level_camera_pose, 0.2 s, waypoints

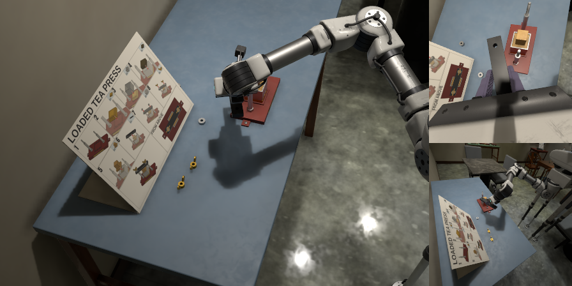R 1 969 959, -5 80 60, 100 -1 8, 32. Base. Camera 1127, -4 78 62, 100 6 0
R500742490495580560600499508032 B500500500

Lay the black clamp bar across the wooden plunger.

R505739504507579561599500488000
